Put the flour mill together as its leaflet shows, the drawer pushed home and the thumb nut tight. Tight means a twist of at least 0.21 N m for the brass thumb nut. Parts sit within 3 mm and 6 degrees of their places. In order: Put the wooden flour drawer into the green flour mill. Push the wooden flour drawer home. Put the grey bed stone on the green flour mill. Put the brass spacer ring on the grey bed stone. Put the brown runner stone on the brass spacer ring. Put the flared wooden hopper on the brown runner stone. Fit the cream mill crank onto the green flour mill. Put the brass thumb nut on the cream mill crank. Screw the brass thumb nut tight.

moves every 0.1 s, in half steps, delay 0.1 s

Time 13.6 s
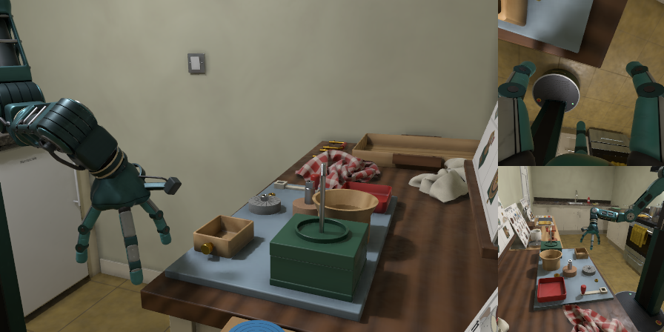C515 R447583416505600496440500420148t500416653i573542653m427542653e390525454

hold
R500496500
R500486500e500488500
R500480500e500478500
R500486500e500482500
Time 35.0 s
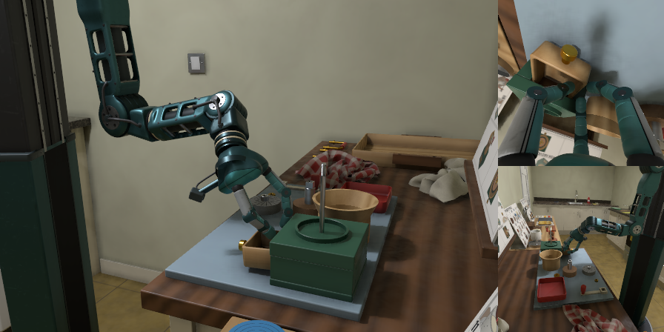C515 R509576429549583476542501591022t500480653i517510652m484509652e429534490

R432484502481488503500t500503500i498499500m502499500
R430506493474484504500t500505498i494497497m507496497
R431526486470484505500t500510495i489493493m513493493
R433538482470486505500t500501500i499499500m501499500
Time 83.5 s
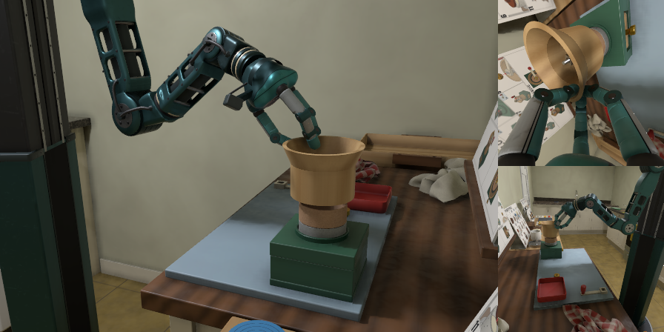C515 R524537423558578475485540590000t500488652i505503651m495503651e439533483

R501514501496500501500
R503530500494500502500
R501546501496500501500
R501552501
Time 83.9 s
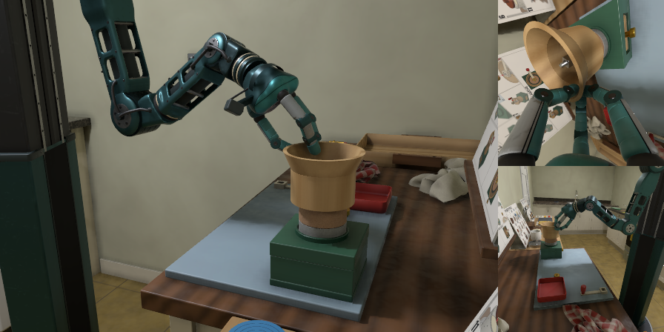C515 R524541423557578474484542590000t500488652i505503651m495503651e438533484

R500550500
R500538500
R499526501
R499518501
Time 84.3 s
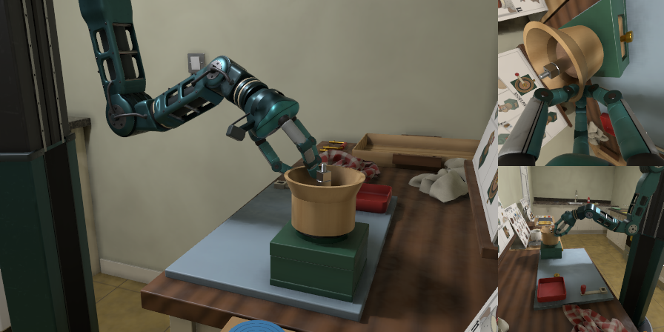C515 R525551423557577473485542589000t500488652i505503651m495503651e435534486

hold
hold
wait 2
R500502500
R500504500t500522487i476486480m524486480
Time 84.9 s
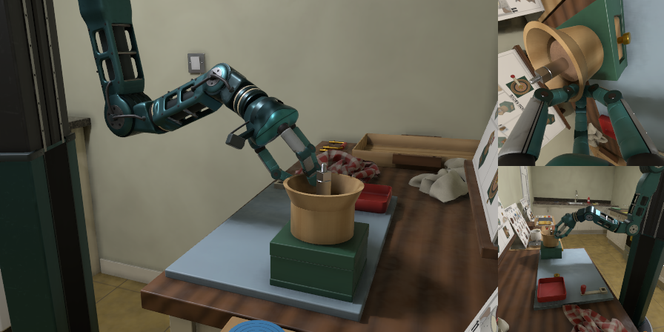C515 R524553423557577473485542589000t500488652i505503651m495503651e434534487

R500504500t500508497i491495495m509495495
Rt500499500i501500500m499500500
Rt500499500
Rt500499499i501501499m499501499
Rt500499499i502501499m499501499
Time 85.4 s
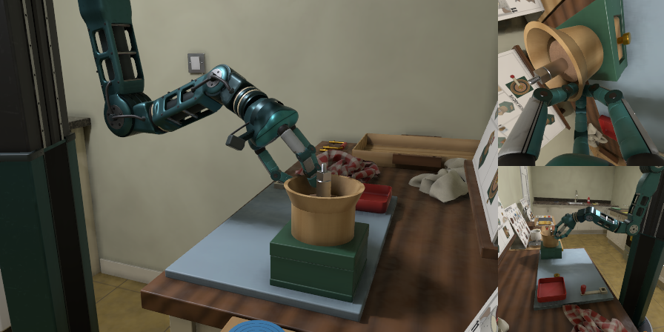C515 R524554423557577473485543589004t500486653i507504652m493504652e434534487

Rt500495499i506504500m494503500
Rt500492500i511506501m491505501
Rm491505501
Rt500499500i505503501
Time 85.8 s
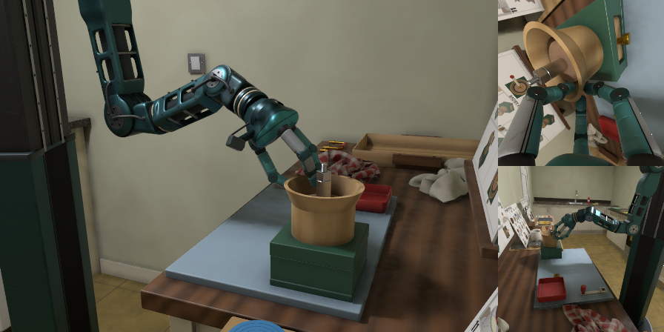C515 R524554423557577473485543589019t500479652i514508651m486508652e434534487

R499498501
R494490502t500502500
R487482506
R480472510
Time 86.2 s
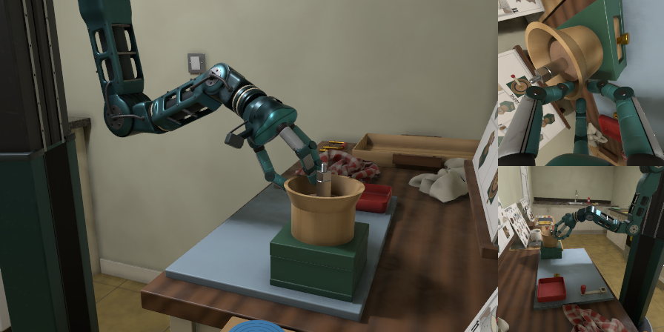C515 R524552423557577473485543589024t500480652i517510652m482510652e433534487

R474468513
R477470513
R483476507
R491486505
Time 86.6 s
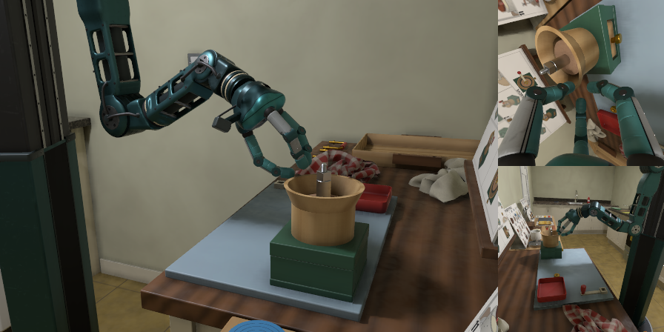C515 R519546426558577473485543589024t500480652i517510652m482510652e431534488

hold
hold
hold
R501500507506504495500t500494500i505503500m495503500
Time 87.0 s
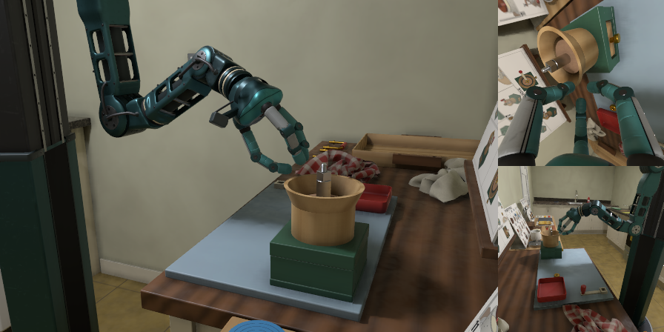C515 R518545426557577473485543589024t500480652i517510652m482510652e430534489

R500498518512508489500t500488500i510506500m490506500
R498502531519512483500i510506500
R499506541527518476500
R500510551536524471500
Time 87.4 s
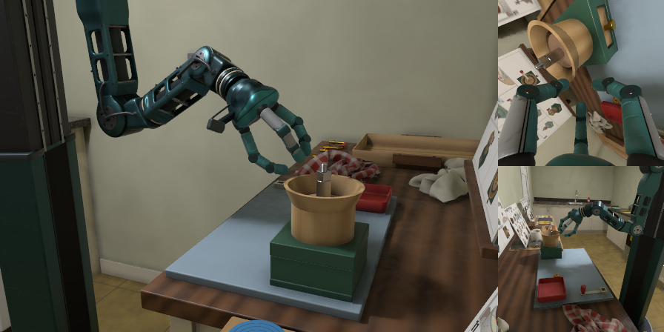C515 R518545431563574477495534594044t500469652i526515652m474515652e428534490

R501512555542528468500
R501512555544530471500
R500512554544532474500
R501514552545534479500
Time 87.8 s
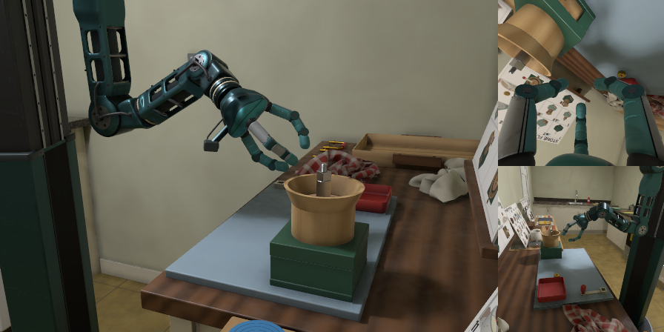C515 R518547443574565484519503598048t500468652i528516652m472516652e423535493

R503514551546536483500
R503512551548536487500
R503512548547536490500
R503510548549536492500
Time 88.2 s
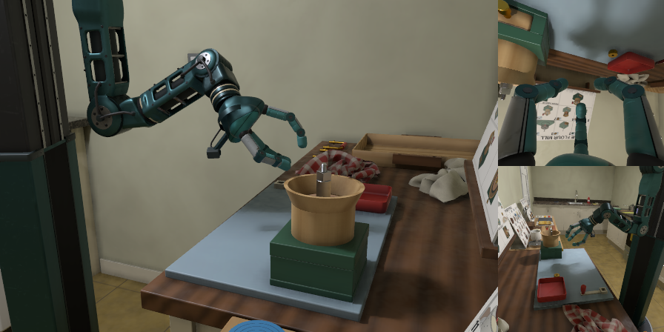C515 R518550454577561484543467584048t500468652i528516652m472516652e422535493

R501512547549538492500
R503512546549538492500
R503512543547536490500
R502512544547536490500
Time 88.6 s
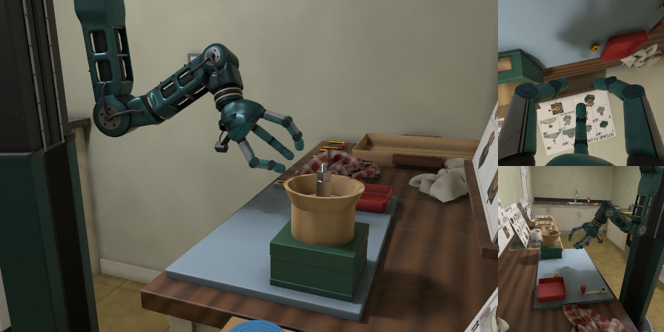C515 R519553464577562484559439553048t500468652i528516652m472516652e426535493

R500512543549536492500
R502512544549536492500
R502512541547538490500
R502512541547538490500
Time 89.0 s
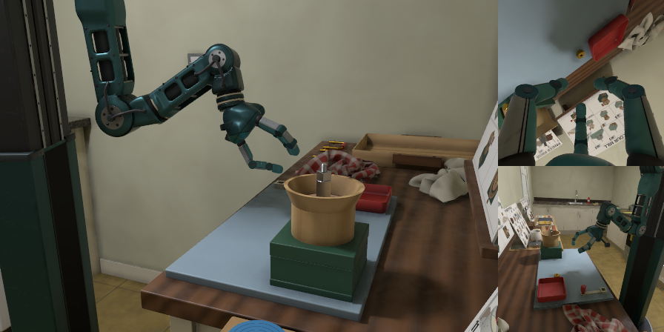C515 R519555473577562485563423511048t500468652i528516652m472516652e427535492

R500512543550536490500
R500512543549536489500
R500512543547538490500
R500512543547536490500
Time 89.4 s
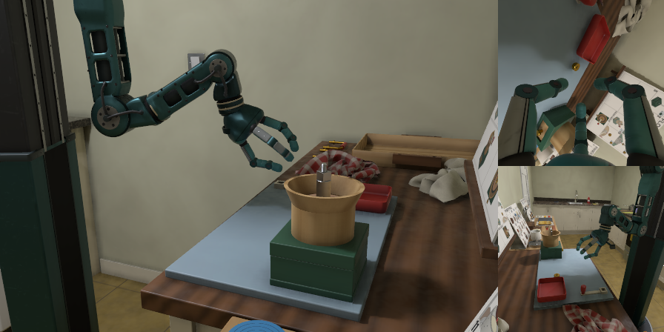C515 R519558482577561485554423467048t500468652i528516652m472516652e424535493

R502514544547536490500
R502514544547536490500
R502514544549538489500
R500514545549538489500
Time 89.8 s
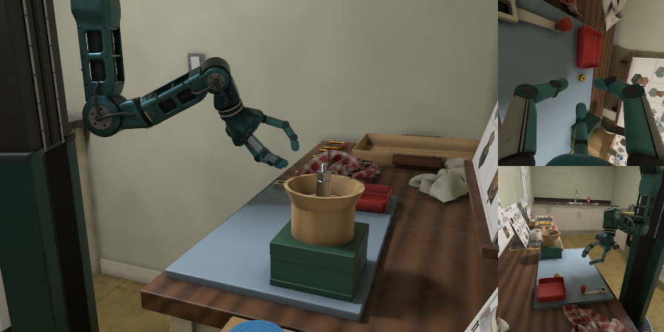C515 R519561492577562485535438430048t500468652i528516652m472516652e419535493

R499514547549536492500
R500514548547536493500
R503516548547538496500
R503516548546538507500
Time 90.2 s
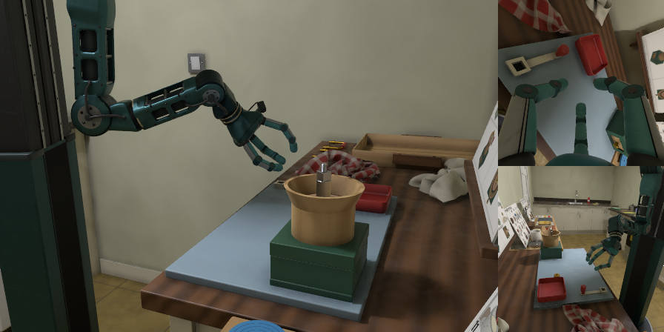C515 R520564502576563485509467406048t500468652i528516652m472516652e413534493

R503514546543536518500
R504514544539532529500
R505514541535532536500
R506512537530530543500
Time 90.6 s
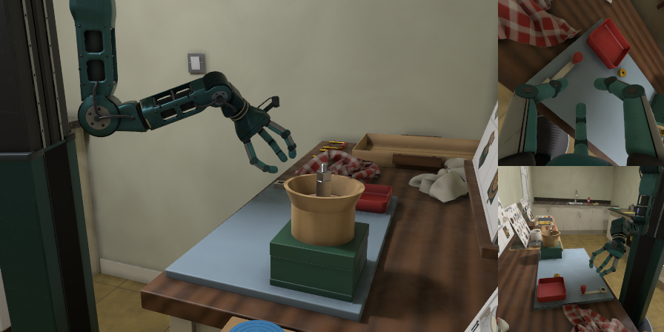C515 R520568512561578488486495401048t500468652i528516652m472516652e416534492

R505512536527528548500
R505512533524526551500
R505514530521524551500
R506514524516522548500
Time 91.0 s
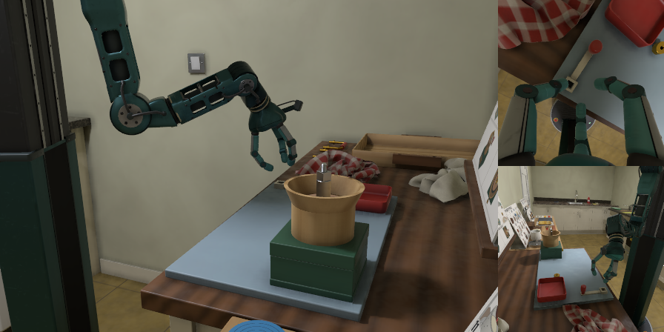C515 R520571519528596494465504406048t500468652i528516652m472516652e433534495

R506516519510518542500
R504522510507510529500
R501526504505504514500
R499518501502502506500
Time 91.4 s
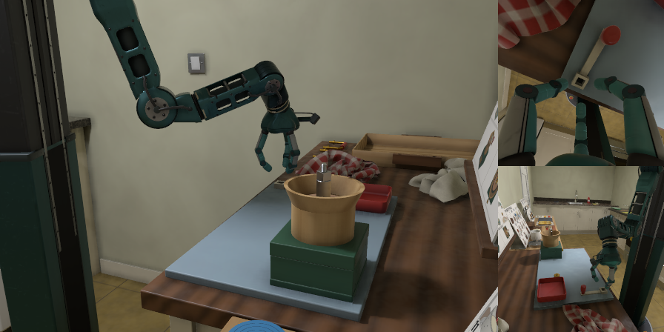C515 R520575523501600499455500411048t500468652i528516652m472516652e447531497

hold
hold
R500514500
R501528501
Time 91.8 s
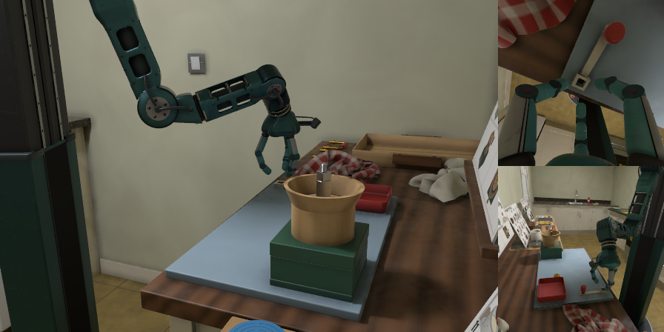C515 R520577523500600500454500411048t500468652i528516652m472516652e448531497

R500536500
R500536500
R500530500
R500520500
